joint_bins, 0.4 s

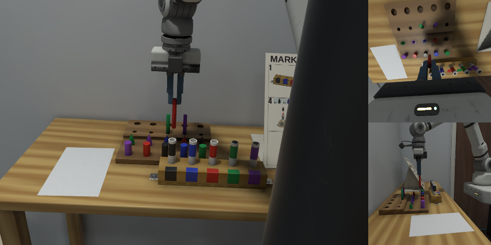R joints -21 27 93 0 60 24, 577 197 169, 0 0 -100, -6 -100 0, 9. Torso joints 417. Base. Camera -177 219 463, 90 -6 -43, -4 -100 4

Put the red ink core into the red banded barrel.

145 86 174 128 124 111 1 128 128 128 128
